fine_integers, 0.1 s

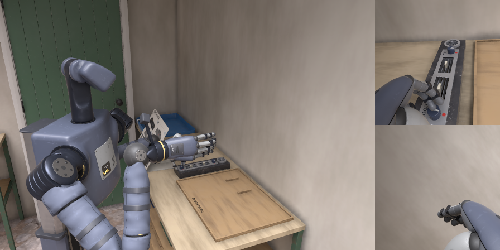R 431 14 509, 21 97 -14, 97 -19 11, 96, tips 15 -12 123, 21 106 124, 4 106 125, -13 107 122, -28 104 102. L 257 599 73, 40 -17 -90, -44 -90 -3, 43, tips 15 -17 125, 24 -76 126, 7 -74 123, -10 -40 66, -21 -39 59. Base. Camera 555 -852 871, -16 92 -35, 98 17 0
43070,1396,50861,-14205,-12927,-13613,9600,1494,-1203,12307,2112,10565,12424,394,10633,12532,-1255,10668,12163,-2815,10436,10223,25739,59923,7271,29164,-6841,6680,4331,1512,-1671,12491,2399,-7591,12556,728,-7413,12293,-1003,-4019,6572,-2107,-3934,5948,0,0,0

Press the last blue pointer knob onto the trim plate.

43206,1668,50832,-14225,-12937,-13593,9600,1492,-1200,12307,2112,10562,12425,393,10631,12533,-1256,10665,12164,-2815,10434,10224,25596,59713,6364,28980,-6707,6477,4542,1473,-1667,12487,2393,-7517,12545,528,-7877,12695,-1011,-4015,6564,-2094,-3963,5943,24,4,-1
